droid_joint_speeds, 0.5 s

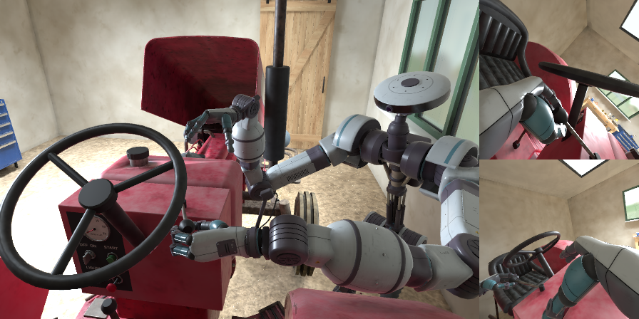R joints 68 29 2 116 40 -87 55, 740 -284 144, 56 59 -58, 83 -41 39, 119, tips 21 -14 152, 30 130 154, 6 130 155. L joints 98 28 -68 67 100 -30 58, 970 -30 42, 6 -96 -27, -100 -7 2, 20, tips 19 -35 153, 30 -79 154, 6 -72 152. Torso joints 530. Camera 1223 530 488, -55 -74 -40, -80 59 0

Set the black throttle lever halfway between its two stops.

[0.00, 0.00, 0.00, 0.00, 0.00, 0.00, 0.00, 0.00, 0.000, 0.000, 0.000, 0.000, 0.000, 0.000, 0.000, 0.000, 0.000, -0.02, -0.02, 0.04, -0.04, 0.06, -0.03, -0.09, 0.95, -0.005, 0.004, 0.000, 0.001, 0.002, 0.001, 0.000, 0.000, 0.000, 0.000]
